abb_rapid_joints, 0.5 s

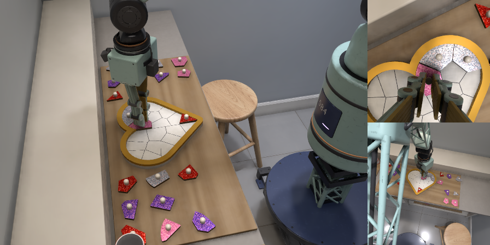R joints 3 40 114 0 26 31, 731 -33 57, 1 0 -100, -55 -83 0, 11. Torso joints 78. Base. Camera 772 752 783, -15 -70 -70, -98 22 -1
MoveAbsJ [2.7,39.8,113.7,0.0,26.1,30.9], vmax, fine, tool0;
g_MoveTo 11.4;
Set_torso [77.7];
Set_base [0.0,0.0,0.0];

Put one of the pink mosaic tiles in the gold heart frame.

MoveAbsJ [2.7,39.8,113.8,0.0,26.0,30.9], vmax, fine, tool0;
g_MoveTo 22.4;
Set_base [0.0,0.2,0.0];
